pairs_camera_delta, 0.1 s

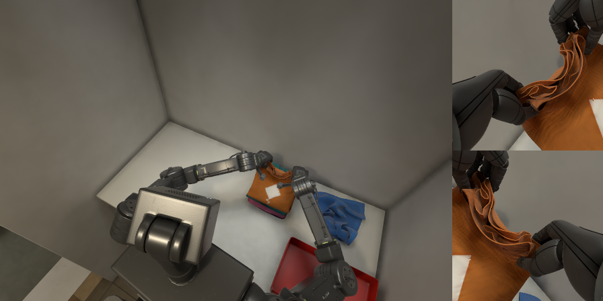R 298 123 1060, 6 43 90, 24 -88 40, 3, tips 14 33 104, 16 50 106, 3 47 105, -10 42 102, -23 44 92. L 185 71 1097, 18 48 86, -70 68 -23, 2, tips 14 -34 104, 17 -49 106, 4 -47 106, -11 -42 103, -23 -42 92. Base. Camera 1069, -1 -62 -78

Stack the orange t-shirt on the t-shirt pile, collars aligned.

R: position x=+9 y=+1 z=+24 rotation rx=-3.1 ry=-0.6 rz=+0.5 grip=-3 thumb thumb_x=+1 thumb_y=+19 thumb_z=-9 index index_x=+0 index_y=-13 index_z=-5 middle middle_x=+1 middle_y=-5 middle_z=-3 | L: position x=+8 y=+2 z=+26 rotation rx=-2.2 ry=-2.0 rz=+1.1 grip=-2 thumb thumb_x=+1 thumb_y=-20 thumb_z=-9 index index_x=-1 index_y=+15 index_z=-6 middle middle_x=+0 middle_y=+6 middle_z=-3 ring ring_x=+0 ring_y=+1 ring_z=+0 little little_x=+0 little_y=+0 little_z=+0 | base forward=+0 left=+0 turn_left=+0.0
